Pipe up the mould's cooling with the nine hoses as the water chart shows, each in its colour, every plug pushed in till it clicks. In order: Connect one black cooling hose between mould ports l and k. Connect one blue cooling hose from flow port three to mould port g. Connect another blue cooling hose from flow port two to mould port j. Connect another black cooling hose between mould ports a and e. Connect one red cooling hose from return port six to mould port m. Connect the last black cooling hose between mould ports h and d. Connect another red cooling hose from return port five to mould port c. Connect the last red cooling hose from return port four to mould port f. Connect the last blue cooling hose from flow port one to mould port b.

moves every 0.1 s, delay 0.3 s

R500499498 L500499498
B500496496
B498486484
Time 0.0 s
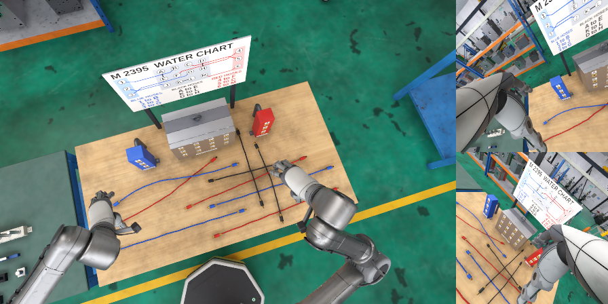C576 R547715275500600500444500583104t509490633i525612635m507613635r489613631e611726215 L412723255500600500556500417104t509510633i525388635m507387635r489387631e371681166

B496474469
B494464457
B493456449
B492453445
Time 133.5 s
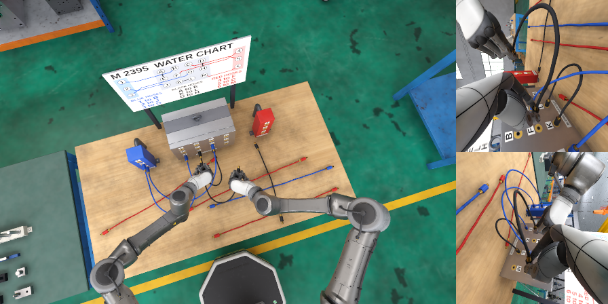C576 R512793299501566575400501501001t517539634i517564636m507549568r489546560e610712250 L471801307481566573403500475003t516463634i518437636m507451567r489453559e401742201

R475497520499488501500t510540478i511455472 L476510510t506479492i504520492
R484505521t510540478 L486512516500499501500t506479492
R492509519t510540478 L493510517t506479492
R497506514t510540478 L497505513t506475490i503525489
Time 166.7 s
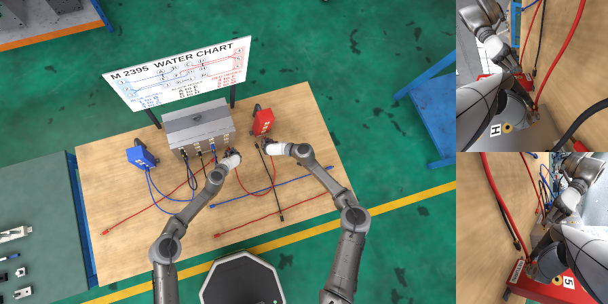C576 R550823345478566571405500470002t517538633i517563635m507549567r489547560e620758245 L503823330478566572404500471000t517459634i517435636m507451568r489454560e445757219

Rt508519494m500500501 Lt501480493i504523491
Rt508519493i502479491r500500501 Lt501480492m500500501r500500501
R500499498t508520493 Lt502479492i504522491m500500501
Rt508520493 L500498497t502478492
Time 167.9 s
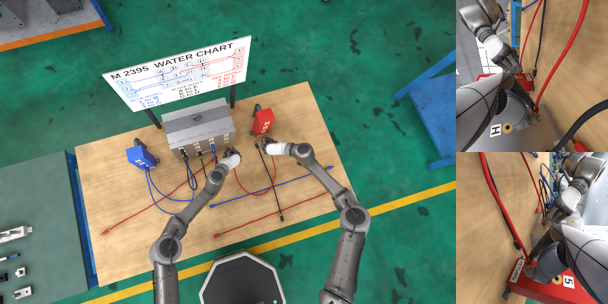C576 R550823345478566572404500471003t516537634i517563635m507549567r489547560e620758245 L503823330478566572404500471003t516462634i517436635m507451567r489453560e445757219

Rt509520493 Lt502479492
Rt509520493i503479491 Lt502479492
Rt509520493 Lt502479492
Rt509520493i501478490 Lt502479492
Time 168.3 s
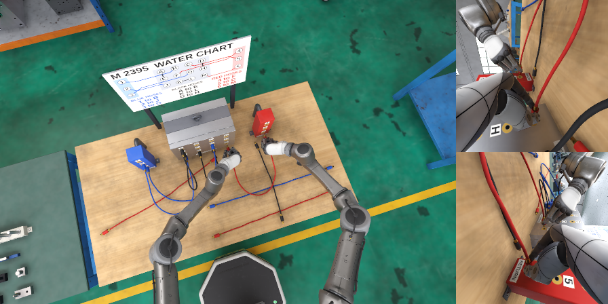C576 R550823345478566572404500471003t516537634i518563636m507549567r489547560e620758245 L503823330478566572404500471003t516462634i517436635m507451567r489453560e445757219

Rt509520493i499478490 Lt502479492
Rt510520493 Lt502479492
Rt510520493 Lt502479492
Rt510520493i496477490 Lt502479492
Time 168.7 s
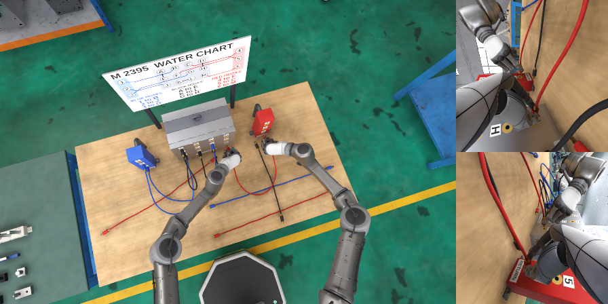C576 R550823345478566572404500471003t516537634i522562636m507549567r489547560e620758245 L503823330478566572404500471003t516462634i517436635m507451567r489453560e445757219

R499499499t510520493 L499499499t502479492
R499499501t510520493 L497500500t502479492
R498499502t510520492 L496500501t502479492
R498499502t510521492 L496500502t502479492
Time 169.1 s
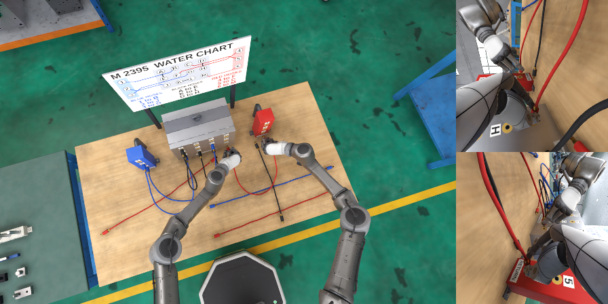C576 R550823345478566572404500471002t516537634i526561636m507549567r489547560e620758245 L503823330478566572404500471003t516462634i517436635m507451567r489453560e445757219

R498499502t510521492 L497499502t502479492
R499498502t510520493 L498498502t502479492
R499498502t510520493i495478489 L498498502501500500500t502479492
R499499501t510521493 L499499500t501479492
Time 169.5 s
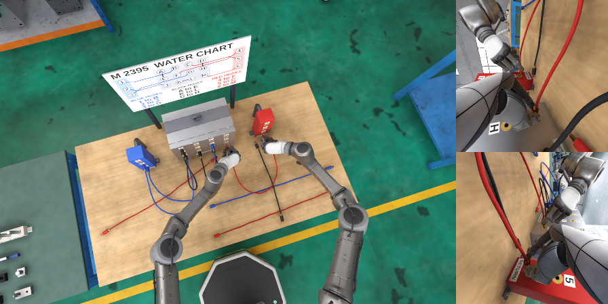C576 R549823346478566572404500471002t516537634i526561636m507549567r489547560e618759246 L502823332478566572404500471003t516462634i517436635m507451567r489453560e446757219

R498499501t510521492 L498499500t501479492
R498498501t510521492i497479490 L498498501t501479492
R498497502t511523491i498477489m500499500 L498499501t501479492
R497498503t511527489i499472486 L497499502t502474490i505526489
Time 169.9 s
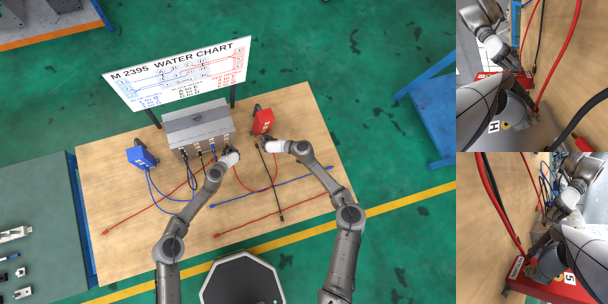C576 R549823348478566572404500471002t516537634i524561636m507549567r489547560e616759246 L502823333478566572404500471002t516462634i517436635m507451567r489453560e447758220

R498498504501501500500t512531486i502468483 L497499502t503470487i506530486
R500499500501501500500t512537482i507465481 L499499498t504464483i507535481
Rt513537481 Lt504464483
R500499500500500500500t513537481i508466481 L499500498t504464483
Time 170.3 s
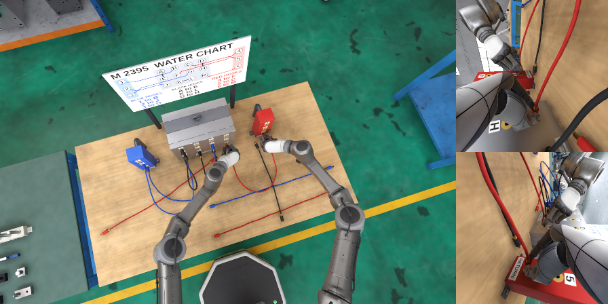C576 R549823347478567571405500470002t516537634i518562635m507549567r489547560e615759247 L502823334478566572404500471002t516462634i517436635m507451567r489453560e448758220

Rt513537481 Lt504464483i507535481
Rt512536482 Lt504464483
Rt512536482 Lt504464483
R499498501t513542477i510460476 Lt503470487i506529486
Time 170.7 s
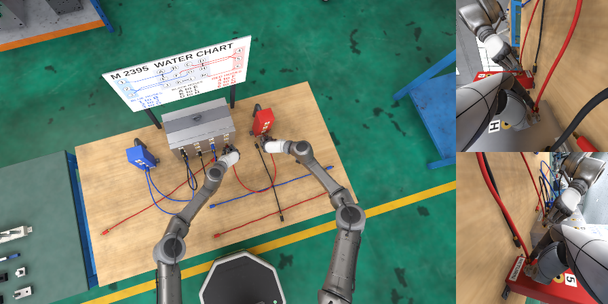C576 R549823347478566571404500471002t516537633i517562635m507548567r489547560e616759246 L502823334478566572404500471002t517462634i517437635m507451567r489453560e448758220

R499498501501501500500t513542477 Lt502478492i504522491r500500499
Rt513541477 Lt501479492
R500498502t513541477 Lt502479492i504522491
R501497502t513541477 Lt501479492r500500501
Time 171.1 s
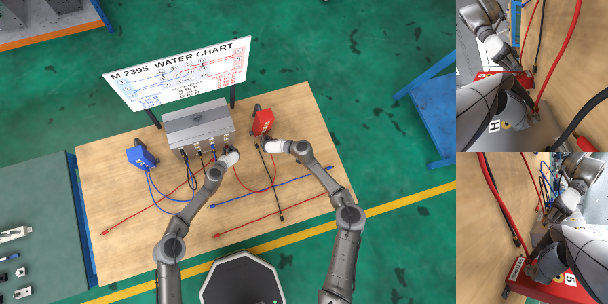C576 R549823347478567571404500470001t516538633i517562635m507548567r489547560e616759246 L502823334478566572404500471002t517462634i517437635m507451567r489453560e448758220

R500496502t512540478 Lt502479492
R499496501t512540478i510459475 Lt502479492
R498496501t512540478 Lt502479492
R497497500t512540478 L499499498t502479492
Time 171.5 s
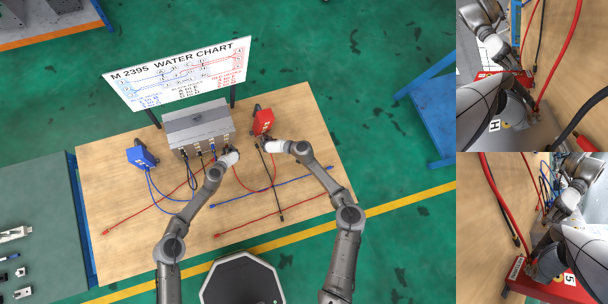C576 R549823347478566572404500471001t517539633i517563635m507548567r489547560e616759246 L502823334478566572404500471002t516462634i520436636m507451567r489453559e448758220

R497498499t512540478 Lt503479492
R497499498t512540478 Lt503474490i502526488
R497500498t512540478 Lt503479493i501522491
R497501498t512540478 Lt503479492
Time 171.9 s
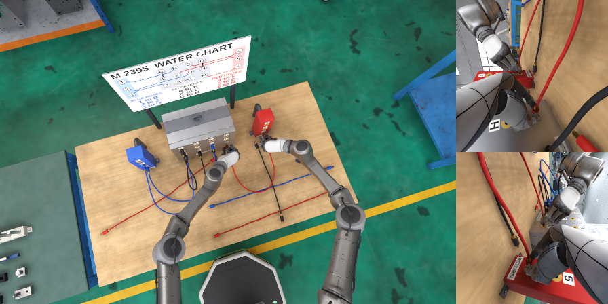C576 R548822348478566572404500471001t517538633i517563635m507548567r489547560e616759247 L502823334478566572404500471002t516462634i520436636m507451567r489453560e448758220

R498502499t512540478 Lt503478492i503521491
R499502499t512540478 Lt503478492
R500502499t512540478
R501502499t512540478
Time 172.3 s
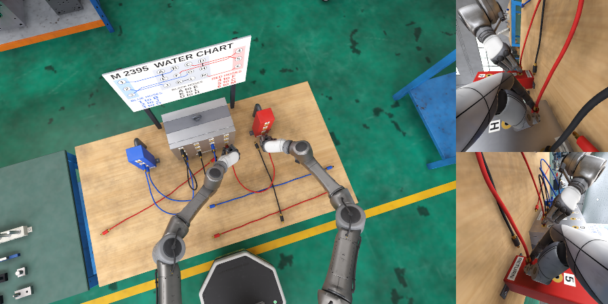C576 R548823348479566572404500472001t517538633i517563635m507548567r489547560e616759246 L502823334478566572404500471003t516462634i518437635m507451567r489453560e448758220

R502501500t512540478 Lt504476491i504523490
R502500500t512540479 Lt504471489i505527488
R503498500t512539479 Lt505467486i506531485
R502497500t512539479 Lt505463483i507535482
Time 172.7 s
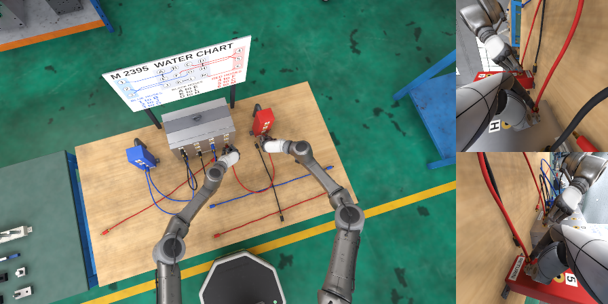C576 R548824348478566572404500471001t517539633i517563635m507548567r489547560e616760246 L502823334478566572404500471003t516462634i517437635m507451567r489453560e448758220

R501497500t512538479i511457474 Lt506460479i508539478
R501497500t512538479 Lt507457476i509542474
R500497499t512538479 Lt507457476
R499498500t512538479 Lt506458476
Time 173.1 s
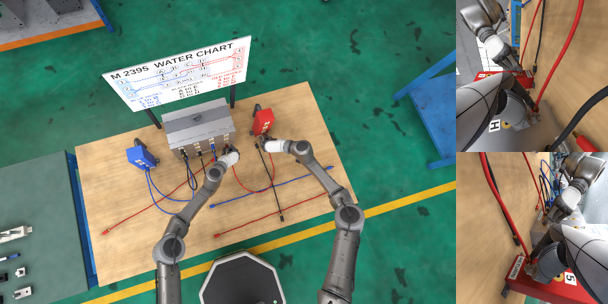C576 R549823348478566572404500471001t517539633i517564636m507548567r489547560e616760246 L502823334478566572404500471002t517462634i518437635m507451567r489453560e448758220

R498499502t512538479 Lt506458477
R498499504t511538479 Lt506459477
Rt511538479 Lt506461479i509542475
Rt511538480 Lt505468485i507536482m500500499r500500499
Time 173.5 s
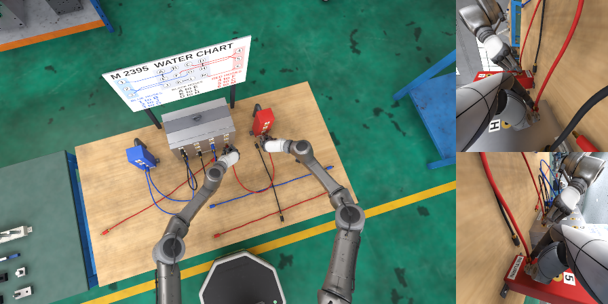C576 R549823348478566572404500471001t517539633i517564636m507548567r489547560e616759247 L502823334478566572404500471001t517460634i517436635m507451567r489453560e447758220

Rt511538480 Lt503475490i505528487r500500498
Rt511538480 Lt503481493i504523491
R499498502t511538480 L499499499t503480493r499500500
R499498504t511538480 L498499501t503480493m500500501r500500501
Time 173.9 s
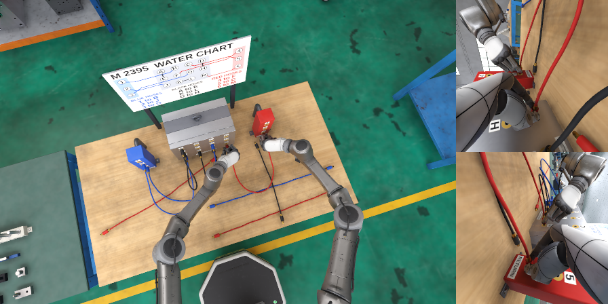C576 R548823349478566572404500471001t517539633i517564636m507548567r489547560e614760247 L502823334478566572404500471001t517460634i517436635m507451567r489453560e448758220

R499498506t511538480 L498499503t503478491i503524490
R499498508t511538480 L497499505t504472488i504528487
R498498509t511538480 L496500506t505468485i505532484
R498498510t511538480 L495500507t505464483i506535481
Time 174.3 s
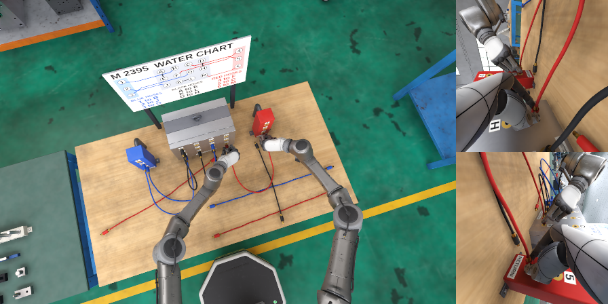C576 R548823349478566572404500471001t517539633i517564636m507548567r489547560e614760247 L502823334478566572404500471002t516462635i518436635m507451566r489453559e448758220

R498498510t511538480 L494500507t506461480i508539478
R497498511t505539478i509457474 L494499508t507457476i509542474
R497498513t505539478 L494500509t507457476
R499501500500500500500t505539478 L499501499500500500500t507458477
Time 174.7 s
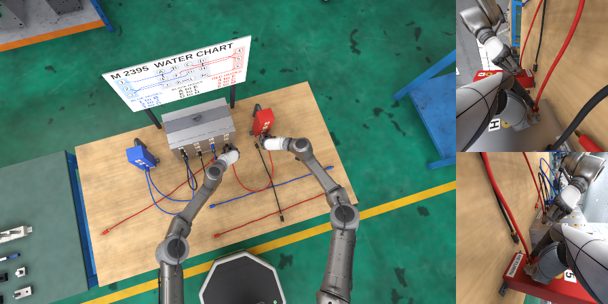C576 R548823351478566571404500470000t517540633i517564635m507548567r489547560e611761248 L501823335479566572404500471002t517461634i518436635m507451567r489453559e451758220

Rt505538479 L498500498t506457476i509542475
Rt505538479 Lt506458476
Rt505538479 Lt506458476
Rt505538479 Lt506458476
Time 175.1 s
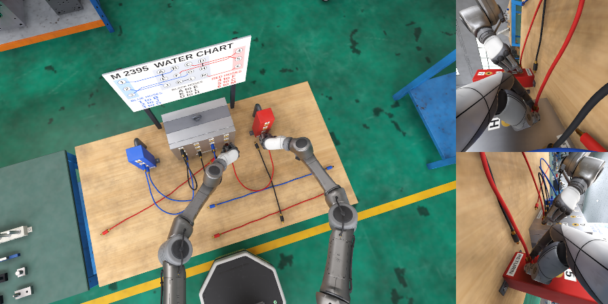C576 R548823351478567571405500470000t517540633i518565635m507548567r489547560e610761248 L501823336479566572404500471001t517461634i517436635m507451567r489453559e452758220

Rt505538479 Lt505458476i509543474
R499499499t505538479 L499499499t505458477
Rt505538479 Lt505458477
Rt505538479 Lt506458476
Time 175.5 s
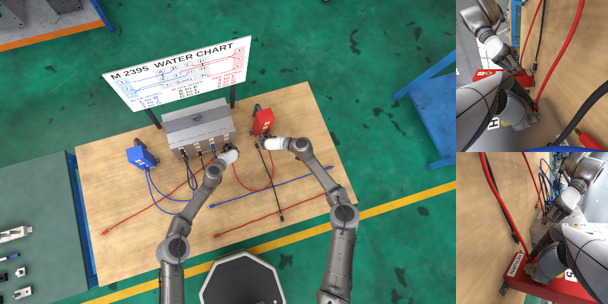C576 R548823351478567571405500470000t517540633i518565635m507548567r489547560e611760248 L501823336479566572404500471001t517460634i517435635m507451567r489453559e451758220

Rt505538479 Lt506458476
R499498498t505538479 L499498498t506458476
Rt505538479 Lt506458477
Rt505538479 Lt506458477
Rt505538479 Lt506458477
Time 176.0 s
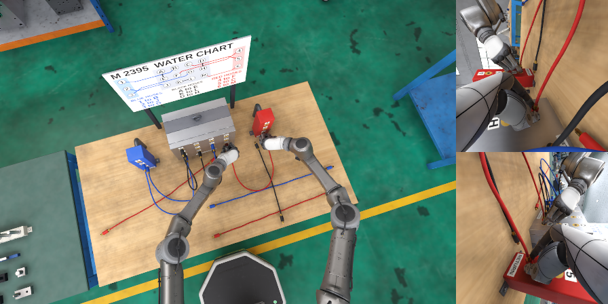C576 R548823351478567571405500470000t517540633i518565635m507548567r489547560e612760248 L501823336479566572404500471001t517460634i517435635m507451567r489453559e451758220

Rt504534483i508460478 Lt505462481i508540478
R499499499t502517494i503480493 Lt502481493i503520493
R498500501t500500499i501500500 Lt500500499i500499500
R498500501499499500500t500500499i500501500 Lt500500499
hold
Rt500501500i499500500 Lt500499500i500500499
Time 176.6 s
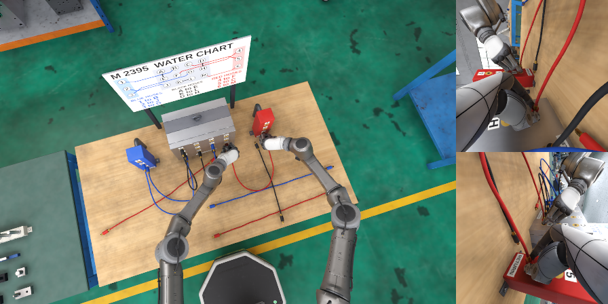C576 R548823351478567571405500470001t517539633i517565635m507548567r489547560e612760248 L501823336479566572404500471002t517461634i517436635m507451567r489453559e450758220

Rt500499500i500502499 L499498498t500501500i500499500
R500492494t499494500i500506499m500500502r500499502 L500491493t499505500i499494500m500500502r500501502
R502482488t499492501r500497506 L502481485t498509500i499492500m500503504r500503506
R506475479i499503500m500498508r500497507 L505473474t499507500i499495500m500502508r500503507
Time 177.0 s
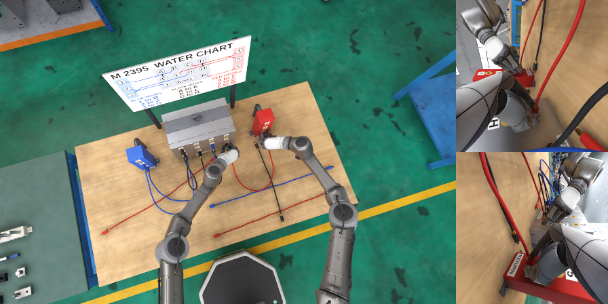C576 R548823351477567570405499469004t516537633i517567636m507548567r489547560e610760249 L501823336479566572404500471005t516463634i517433635m507451567r489453559e451758220

R509472470m500498508r500498507 L508470465t500503500i500499500m500501505r500502507
R506473464500502500500t500500501m500499508r500499505 L502469461500499500500i500502500m500500506r500501505
R500477462500505500500m500500502 L492469461500497499500m499500505r500500504
R491481462500508500500m500500502r500500502 L482471464500495499500m499500505
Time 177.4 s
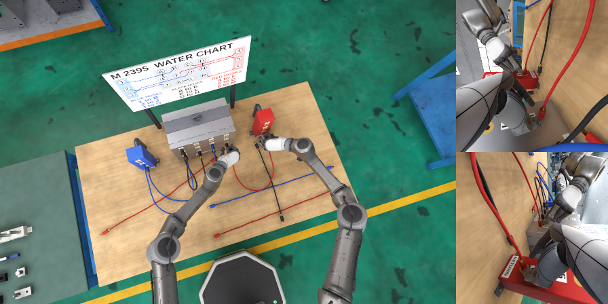C576 R549817347477567571405500470014t515530633i517572635m507547571r489544565e619755246 L502816331478566572404500471015t515471634i516426635m507453572r489456565e442751220

R483484462500510500500m499501502 L474473468499494500500
R477487462500512500500 L470473469499493500500
R475489463500514500500m500501502e499485502 L469474470499492500500e472471485
R475489464501515500500e491478507 L468477470499492501500e473473483
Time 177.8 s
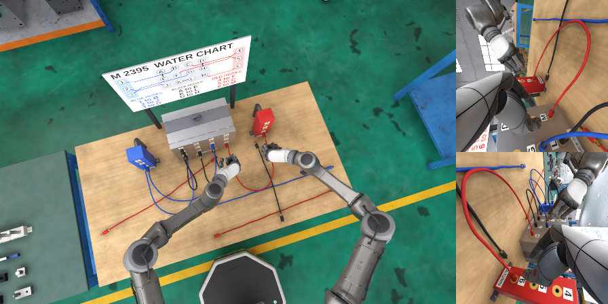C576 R550807331483567572403500477013t515530634i517572635m507546577r489543571e633743239 L500802314476565572406501467014t515471634i516427635m507454579r489456571e425739216

R477493461500515499500e478464514 L467480469500492501500e474479482
R474489464501515500500 L464485467500491500500e473485479
R473489465500515499500 L463488467499491500500e474487478
R474490464500515499500 L463493467499491501500e475491477
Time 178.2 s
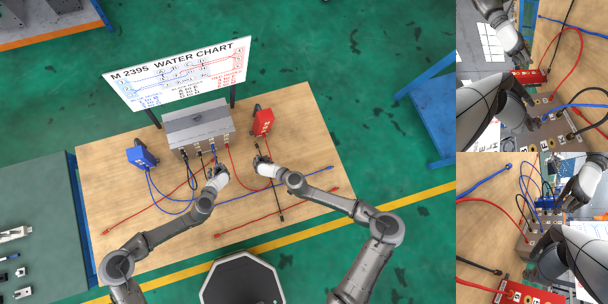C576 R540803315499567575400500498013t515530634i517572635m507547580r489543571e634732239 L486791301468565569410501457014t515471634i516428635m506454580r489456571e412727209

R475490464500515499500 L463496467500491501500e474494475
R475490465500515499500 L463498466500491500500e474496473
R474490465500515499500 L463500466499491500500e476497473
R473491464500515499500 L463502466499491501500e478499473
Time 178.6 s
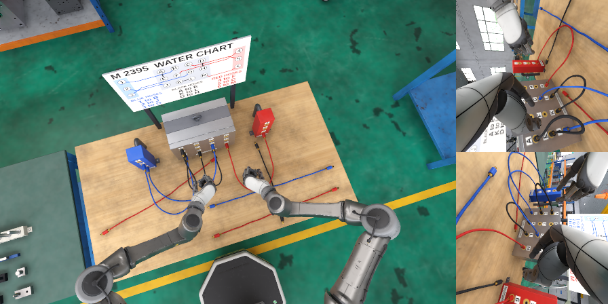C576 R530798300515566574402499521013t515530634i517572635m507547580r489543571e623723246 L470786287460565564416501446014t515471634i516428635m506454580r489456571e399722198

R473490464501515498500 L463502466500490501500e479499472
R473490465501515498500 L463501466500490501500
R474490465500516499500 L463501466499491501500
R474491465500516499500e438506508 L463502466499491501500
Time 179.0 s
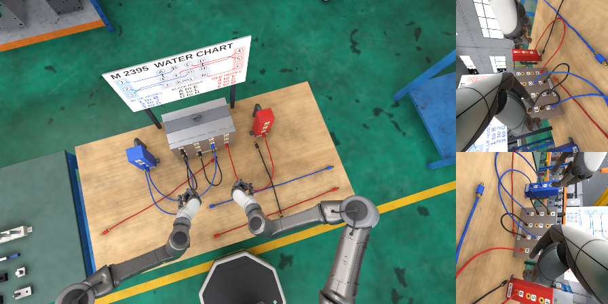C576 R520794284531566568409499542013t515530634i517572635m507547580r489543571e606722253 L454785272452565559423501436014t515471634i516428635m506454580r489456571e388721185

R474491465500515498500e436502503 L463502466500491501500
R475491466500514499500e436489497 L465502468500491501500
R477492469500513499500e441479493 L469501472500492500500
R483493477500510499500e454481491 L477500478499494500500
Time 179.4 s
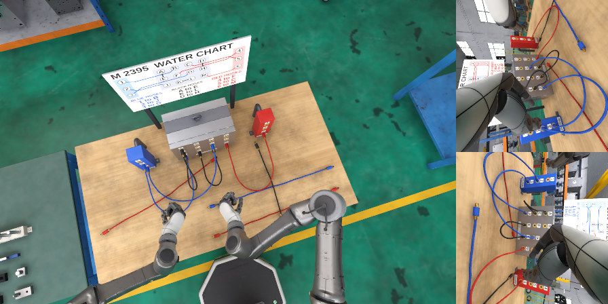C576 R509790269547565559422500562013t515530634i517572635m507547580r489543571e581724258 L438786257444565552433501426014t515471634i516428635m506454580r489456571e378720170

R489495484499507499500e468487491 L486500485499496501500
R495498491499504500500e482493494 L494500493500497501500
Re494499498
hold
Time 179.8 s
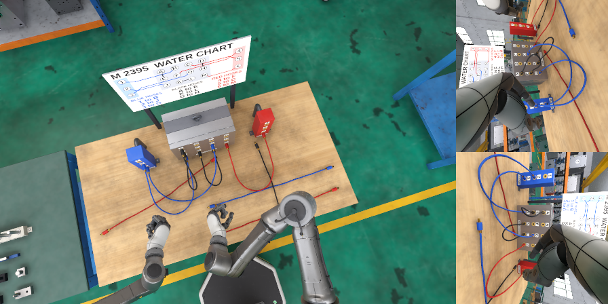C576 R500786256558564551434500575013t515530634i517572635m507547580r489543571e557717256 L423786245439565545441501419014t515471634i516428635m506454580r489456571e373720156

hold
hold
hold
hold
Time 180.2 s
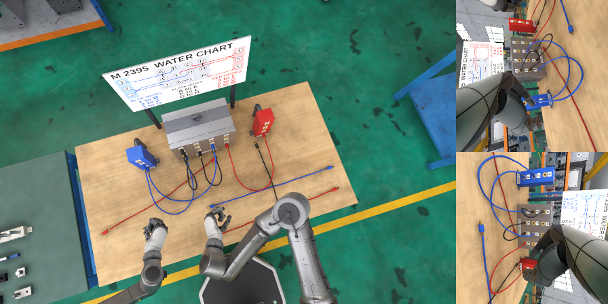C576 R499786254559564548437500578013t515530634i517572635m507547580r489543571e553716255 L422787243437564544443501418014t515471634i516428635m506454580r489456571e372720154

R502500500 L502499500
hold
R502500500
hold
